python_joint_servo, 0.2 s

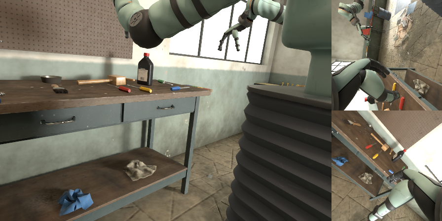R joints 68 54 -52 112 85 -99 89, 496 -128 1151, 0 -1 -100, 99 17 0, 81, tips 13 -10 103, 18 89 104, 3 90 105. L joints 46 35 9 81 111 -124 -40, 558 300 1153, 47 -1 -88, 2 100 0, 46, tips 12 -10 104, 18 -68 105, 4 -69 105. Torso joints 372. Base. Camera -279 625 1085, 84 -49 -23, -48 -87 9
right.servo_j([1.184, 0.935, -0.912, 1.952, 1.487, -1.728, 1.549])
right.gripper.move(0.081)
right.move_thumb(0.013, -0.010, 0.103)
right.move_index(0.018, 0.089, 0.104)
right.move_middle(0.003, 0.090, 0.105)
left.servo_j([0.805, 0.605, 0.148, 1.412, 1.934, -2.162, -0.703])
left.gripper.move(0.046)
left.move_thumb(0.012, -0.010, 0.104)
left.move_index(0.018, -0.068, 0.105)
left.move_middle(0.004, -0.069, 0.105)
torso.move(0.372)
base.move(0.000, 0.000, 0.000)

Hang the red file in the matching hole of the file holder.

right.servo_j([1.175, 0.950, -0.905, 1.965, 1.487, -1.720, 1.544])
left.servo_j([0.804, 0.604, 0.141, 1.431, 1.933, -2.161, -0.688])
base.move(0.027, -0.020, 0.018)
